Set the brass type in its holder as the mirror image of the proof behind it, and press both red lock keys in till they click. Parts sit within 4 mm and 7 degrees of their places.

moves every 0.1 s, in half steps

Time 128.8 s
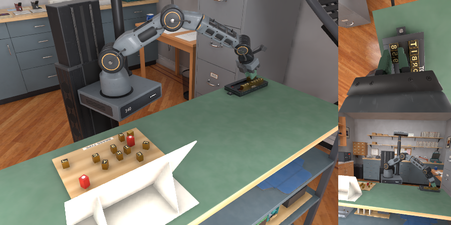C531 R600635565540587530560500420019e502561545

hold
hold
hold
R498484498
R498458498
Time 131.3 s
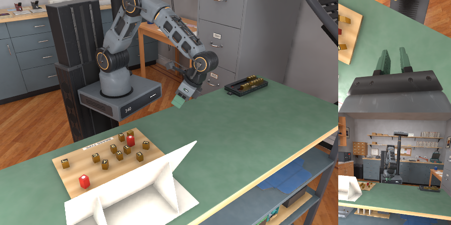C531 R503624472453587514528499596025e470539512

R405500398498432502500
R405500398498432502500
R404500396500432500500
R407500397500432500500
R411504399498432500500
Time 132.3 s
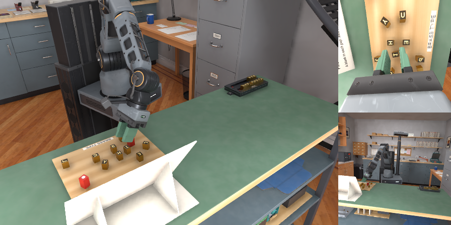C531 R462630425464587466431500572025e452536504

hold
hold
R502514498
R500528498
R500532500
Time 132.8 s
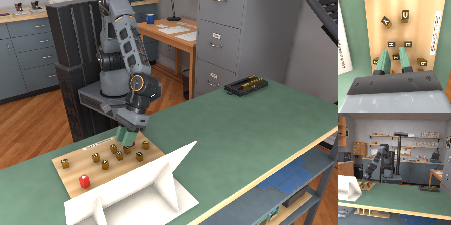C531 R462632424465587465430500571025e452537502

R500524500
R500516500
R500508500500500500475
hold
hold
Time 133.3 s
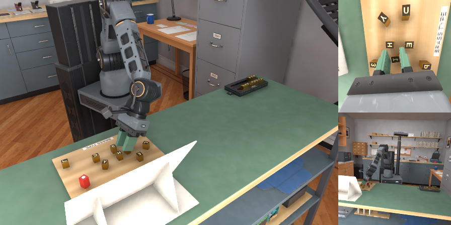C531 R462637424464587465430500571025e453538500

hold
hold
hold
R500496500
R500474500
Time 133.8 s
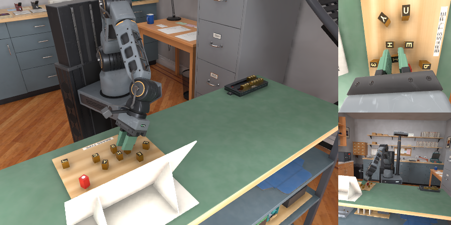C531 R462636424464587465430500571019e453538501

R505448506500504500500
R527434531500520500500
R555438559500540500500
R575460582500556502500
R585484596502564502500
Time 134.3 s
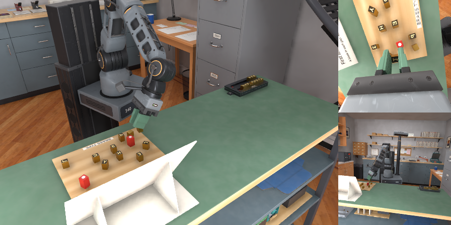C531 R474622439455586478456501590019e455534509

R589498599502568500500
R589502601502568500500
R591502603502568500500
R593500603500568500500
R593502601500568500500
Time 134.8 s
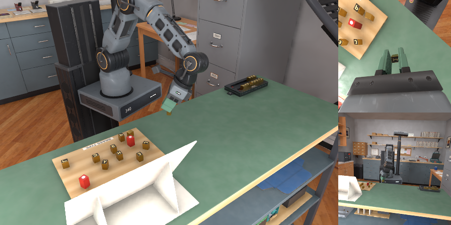C531 R498622467451587508517501598019e467537512

R595502600502568500500
R597502600502568500500
R597502600502570500500
R599502600502570500500
R599500600502568500500
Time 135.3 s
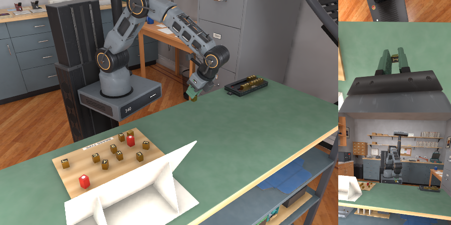C531 R524622494465586536572501570019e476541515

R601500598500568498500
R601500596500568498500
R603502596500570500500
R603502596502570500500
R603500594502568498500
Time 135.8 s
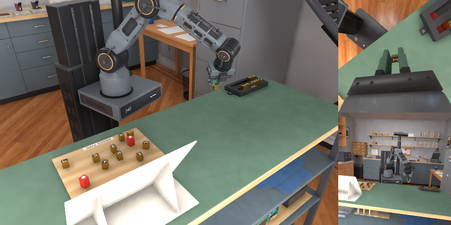C531 R550622520492587549599501514019e482543522

R602500592500568498500
R604500589500570500500
R604502589500570500500
R604502589500570498500
R602502588500570498500
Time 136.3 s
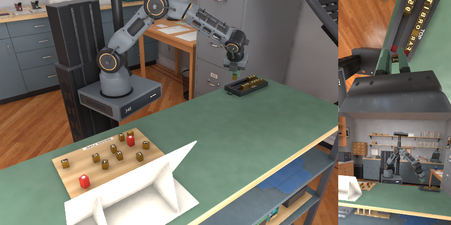C531 R577622545523587544588501453019e488545533

R600506586500568498500
R593514581500564498500
R571526561500548498500
R544534537500530498500
R522524516500516498500
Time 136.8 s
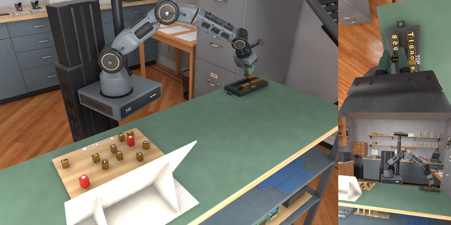C531 R595628562539587530560500420019e496554543

hold
hold
hold
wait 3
R500502498
hold
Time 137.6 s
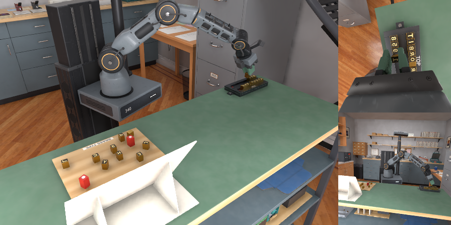C531 R596629561540587529559500420019e497554544

hold
hold
R500510500
R500522500
R502526500
R502520502
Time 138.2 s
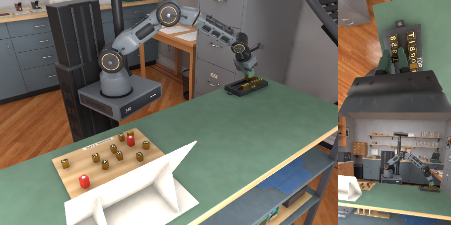C531 R596633561540587529560500420019e498556544

R502518502
R500518500
R500510500
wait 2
R500502500500500500510
R500502500500500500506
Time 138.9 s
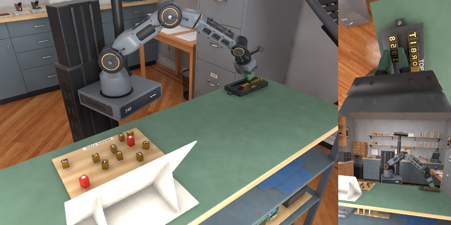C531 R596636562541587529559500420019e499557544

hold
hold
R500500500
hold
R500494500
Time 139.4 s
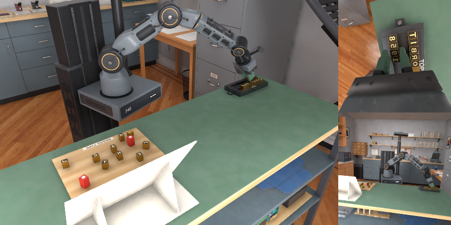C531 R596636562540587529559500420025e499557544

R500472498
R491448493500502502500
R461444470498512504500
R430454443497520506500
R410472427497526508500
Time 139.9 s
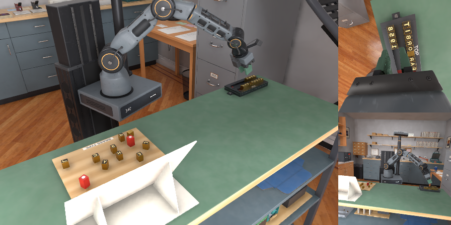C531 R588625555541588525553500415025e491547542

R401490420495528509500
R397500419495530511500
R395502417495530511500
R395504417497528512500
R395504417497528512500
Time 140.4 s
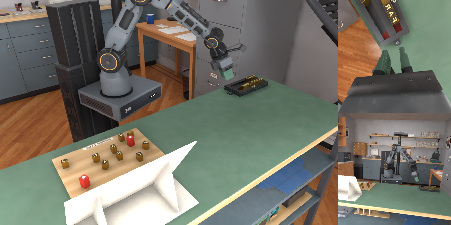C531 R561624533538592512528500404025e472533537

R395502417497530512500
R395502417497530512500
R397504417497530512500
R394504415499530512500
R394502415499530512500
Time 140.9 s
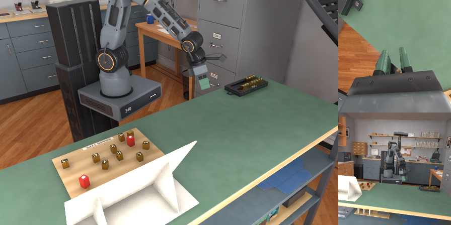C531 R534625510530595501501501400025e455527534

R395502417499530512500
R395502417501530512500
R395502417501528512500
R393504417501528512500
R393504417501530512500
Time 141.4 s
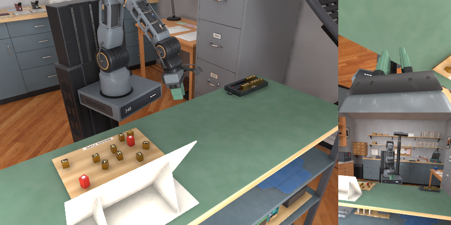C531 R506625487520598495474501403025e445525534

R395502417503530512500
R395502417503530512500
R392504415503528512500
R395504419505528510500
R397510419505528510500
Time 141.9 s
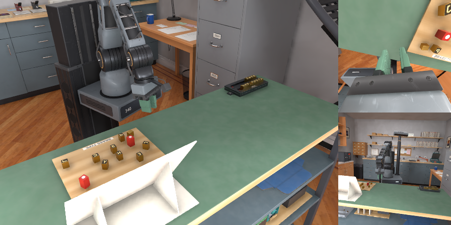C531 R478626464510599495449501414025e442526527

R404520426503526510500
R428534445503520508500
R456540466503512506500
R480526484
hold
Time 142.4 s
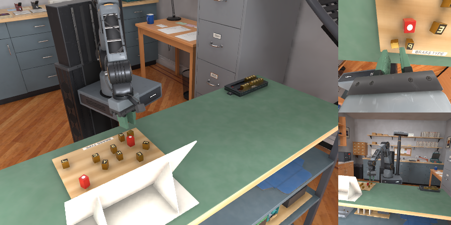C531 R462633452504600497437501422025e442529516

hold
hold
R498518500500502500500
R498534500
R498534500
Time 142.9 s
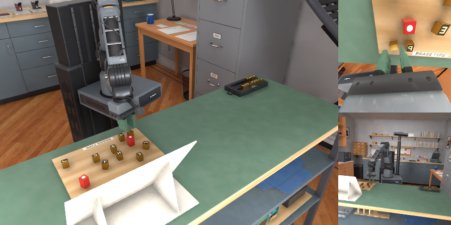C531 R461635452504600497436500423025e443530513

R500526500
R500516500
R500508500500500500475
hold
hold
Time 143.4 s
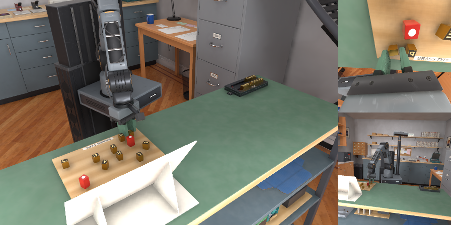C531 R461640452504600497436500423022e443531511

R500500500
hold
hold
R500496500
R500472500
R506444503
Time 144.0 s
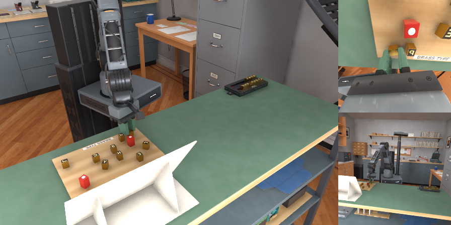C531 R461638452504600497436500423019e443530513

R535434526500490500500
R570440553500480500500
R594462572500474500500
R603486579500470500500
R607500583502468500500
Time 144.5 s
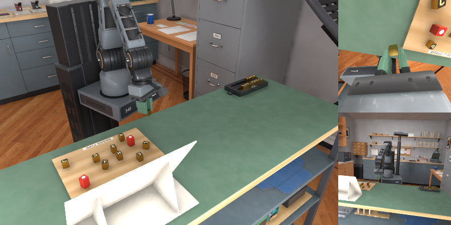C531 R479626466504600496451499413019e444526527

R610500585502468498500
R608500585502468498500
R608502585502468498500
R610502585502468500500
R610502585502468500500
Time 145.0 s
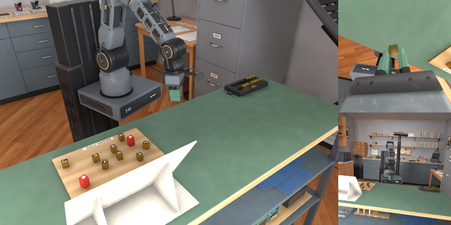C531 R508626489504600498479499402019e451526531

R608500585502468498500
R608502585502468498500
R608502587502468498500
R610502587502468500500
R610500585502468500500
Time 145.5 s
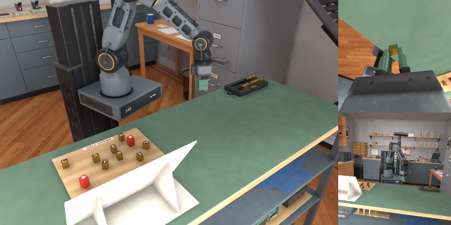C531 R537626513505600500509500400019e466531533

R608502585500468498500
R608502587500468498500
R608502587502466498500
R610502587502466500500
R608504587502468500500
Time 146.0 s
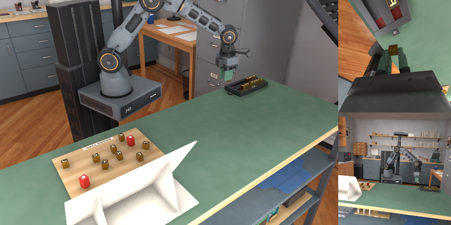C531 R565625536504600502538500408019e485542539

R606510585500468498500
R599516580500470498500
R577528562502476498500
R550538539502484500500
R522526518
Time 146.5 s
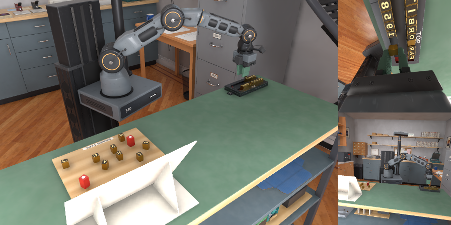C531 R587631555504600503559500419019e503563547

R507510507
R500502500500500498500
R500502498
hold
R500500500
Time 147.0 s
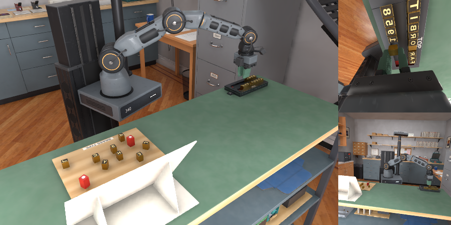C531 R588632556504600503559500420019e503564547

R500512500
R502524498
R502526498
R502522500
R500520502
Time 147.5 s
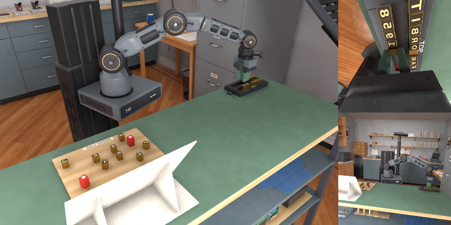C531 R588637555504600503559500420019e504566547

R502518502
R502510500
R500502500
hold
hold
R500502500500502500510
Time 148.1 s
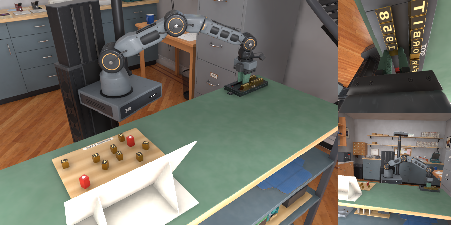C531 R588639556504600503559500420019e505567547

R500502500500502500506
hold
hold
hold
hold
